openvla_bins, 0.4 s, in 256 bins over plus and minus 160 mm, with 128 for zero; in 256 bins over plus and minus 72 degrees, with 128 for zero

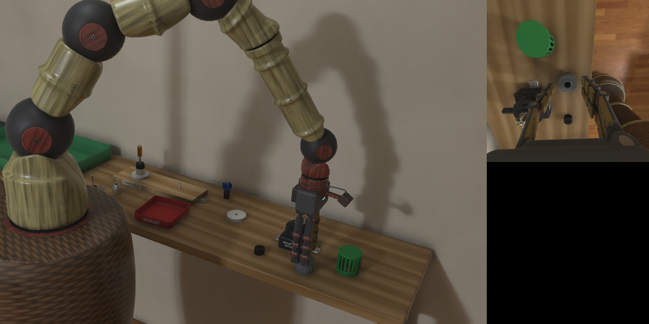R 154 215 1329, -5 91 41, -47 34 -82, 62. Camera 792, 5 -91 -41

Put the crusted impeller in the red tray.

129 85 116 131 198 155 120
